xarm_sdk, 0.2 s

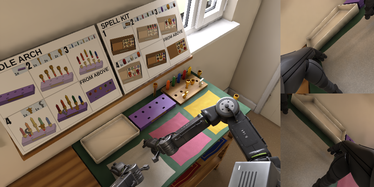R 541 -83 31, 0 0 -100, 100 1 0, 81, tips 12 -10 103, 18 89 104, 3 90 105, -11 90 102, -24 88 86. L 538 95 29, 0 0 -100, -100 0 0, 81, tips 13 11 103, 17 -89 104, 3 -89 105, -11 -90 102, -24 -88 86. Base. Camera 112 346 1091, 53 -45 -72, -64 -77 0
right.set_servo_cartesian([540.8, -82.6, 30.8, 179.9, 0.0, 90.5])
right.set_gripper_position(850)
right.move_thumb(12.3, -10.4, 103.1)
right.move_index(17.6, 89.5, 104.1)
right.move_middle(2.8, 90.0, 104.6)
right.move_ring(-10.8, 89.8, 101.9)
right.move_little(-23.7, 87.9, 85.7)
left.set_servo_cartesian([537.7, 94.8, 29.4, -179.9, 0.1, -89.9])
left.set_gripper_position(850)
left.move_thumb(12.6, 10.6, 103.2)
left.move_index(17.5, -89.4, 104.1)
left.move_middle(3.2, -89.1, 104.9)
left.move_ring(-10.8, -89.8, 101.8)
left.move_little(-23.8, -87.6, 85.9)
base.move(0.0, 0.0, 0.0)

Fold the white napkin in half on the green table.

right.set_servo_cartesian([530.3, -82.1, 28.1, 180.0, 0.0, 90.5])
right.move_thumb(11.6, -10.4, 102.8)
right.move_index(18.0, 90.0, 104.4)
right.move_middle(2.8, 89.6, 105.0)
right.move_ring(-10.8, 90.0, 101.8)
right.move_little(-24.0, 87.9, 85.6)
left.set_servo_cartesian([528.1, 95.5, 26.7, -180.0, 0.1, -89.9])
left.move_thumb(12.7, 10.0, 103.2)
left.move_index(17.4, -88.8, 104.2)
left.move_middle(3.1, -88.4, 104.8)
left.move_ring(-10.8, -90.0, 101.7)
left.move_little(-23.6, -87.7, 86.0)
base.move(0.0, 0.1, 0.0)
